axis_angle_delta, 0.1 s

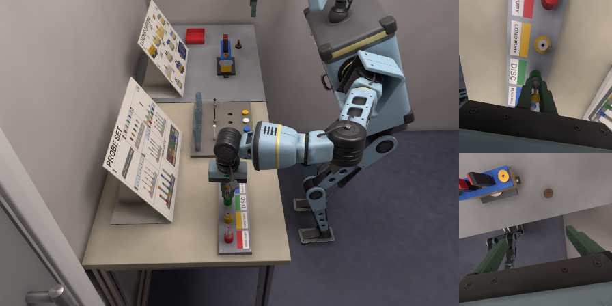R 380 -441 218, 0 0 -100, 0 -100 0, 110. L 510 524 51, 1 0 -100, 100 -6 1, 14. Base. Camera 516 1237 935, -1 -71 -70, -100 2 0

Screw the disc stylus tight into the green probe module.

right position: 0.0 0.0 0.0
left position: 0.0 0.0 -0.1; rotation: 0.00 0.02 -1.00 28.5; gripper: 0.8
base: 0.0 0.0 0.0
